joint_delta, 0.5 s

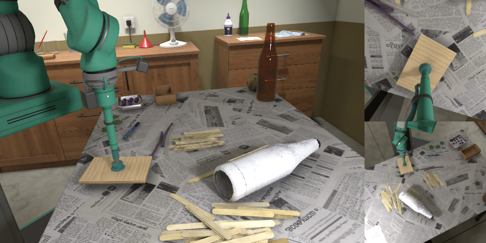R joints 90 8 37 101 -10 39 96, 59 -439 774, 0 0 -100, -27 -96 0, 0. Torso joints 520. Camera -242 -913 1122, 69 60 -41, 64 -77 -6

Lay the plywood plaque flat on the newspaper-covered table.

R499502501499500499501500
